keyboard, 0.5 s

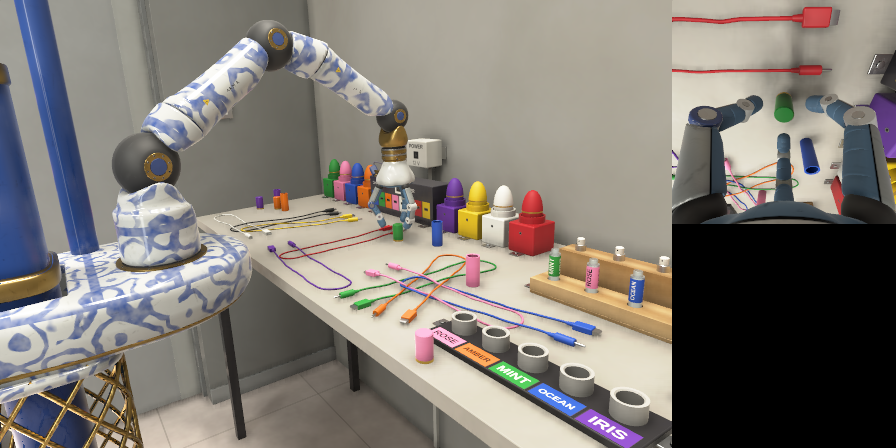R 129 309 1143, 1 100 0, 100 -1 0, 56, tips 0 -36 147, 31 18 146, -31 18 146. Base. Camera 360, -2 26 97, 100 7 0

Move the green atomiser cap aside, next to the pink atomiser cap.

> f14 j1 x1
